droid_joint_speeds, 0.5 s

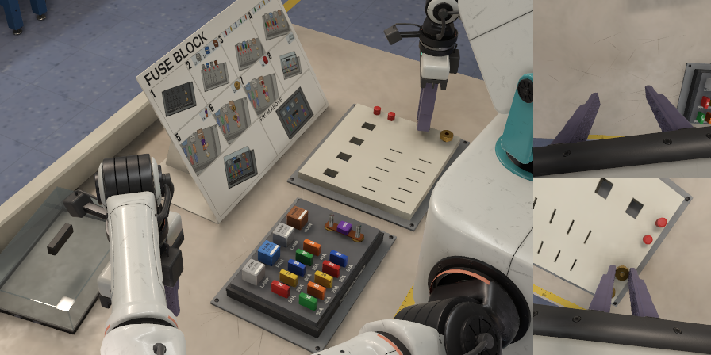R joints 75 79 -75 106 -93 90 -3, 406 -425 31, 0 0 -100, 50 -87 0, 23. L joints 134 67 -123 113 -72 91 60, 391 334 146, 0 -1 -100, 32 -95 0, 80. Torso joints 301. Base. Camera -100 726 953, 46 -59 -66, -79 -62 0

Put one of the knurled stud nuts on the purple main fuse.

[0.26, -0.25, 0.02, 0.26, 0.13, 0.26, 0.51, 1.00, 0.00, 0.00, 0.00, 0.00, 0.00, 0.00, 0.00, 0.37, 0.001, 0.000, 0.000, 0.000]
